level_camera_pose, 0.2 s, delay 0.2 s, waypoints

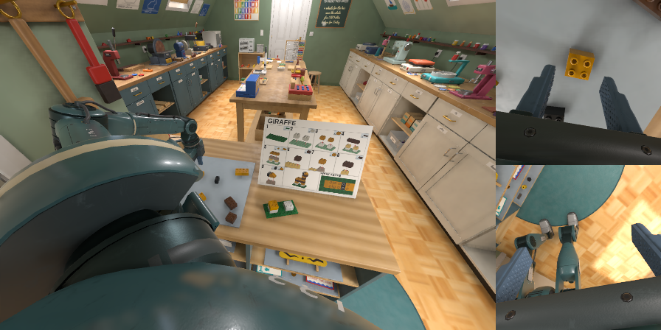R 437 258 -65, 0 100 0, 64 0 -77, 110. L -230 505 564, 0 100 1, 20 -1 98, 50. Base. Head 50 41. Camera 573, 0 66 75, 100 0 0
R609564234500600500564500423110 L443626391500600501520499598050 B500500500 E500500

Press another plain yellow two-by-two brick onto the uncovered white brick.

L443634391500600500519500598050 E499500
